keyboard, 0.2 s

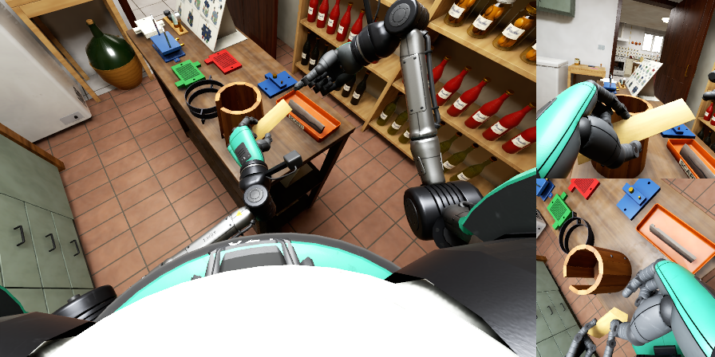R 75 346 431, -83 47 -30, 11 66 74, 22, tips 15 21 125, 15 72 125, 6 44 74, -10 40 66, -21 39 59. L -20 424 365, 30 51 81, 71 45 -55, 20, tips 15 -21 124, 17 -67 125, 6 -45 62, -10 -43 56, -22 -42 51. Base. Head -8 62. Camera 1458, 0 89 46, 100 0 0

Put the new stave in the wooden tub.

R> a3 r6 s3 q1 j1 L> a8 r1 s5 i3 x15 thumb -1 5 2 index -2 -5 2
